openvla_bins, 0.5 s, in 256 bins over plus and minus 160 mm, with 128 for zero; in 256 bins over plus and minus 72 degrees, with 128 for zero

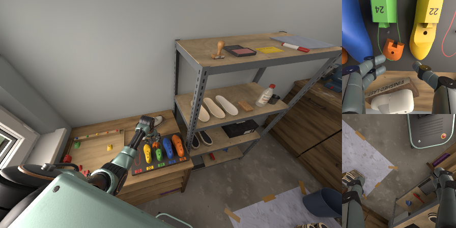R 308 559 493, 10 71 69, -87 -28 41, 126, tips 0 -75 146, 12 74 147, -12 74 147. L -135 192 877, 1 62 78, -98 18 -13, 50, tips 0 34 145, 12 -33 147, -12 -33 146. Base. Camera 1680, 0 -70 -72

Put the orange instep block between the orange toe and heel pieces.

128 128 128 128 128 128 255 128 128 128 128 128 128 128 128 128 140 138 129 120 132 132 100 128 128 128 128 128 128 128 128 128 128 128 128
